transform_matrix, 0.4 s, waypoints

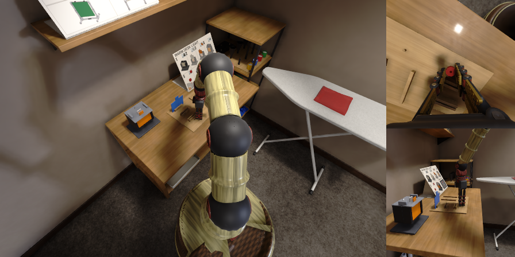R 567 -376 31, 0 0 -100, -63 78 0, 26. Camera 33 140 945, 43 -37 -82, -65 -76 0
matrix: -0.778 -0.628 -0.004 0.567 -0.628 0.778 0.001 -0.376 0.003 0.003 -1.000 0.031; gripper: 0.026

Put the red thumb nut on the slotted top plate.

matrix: -0.411 -0.911 -0.005 0.562 -0.911 0.411 0.000 -0.253 0.002 0.004 -1.000 0.102; gripper: 0.016
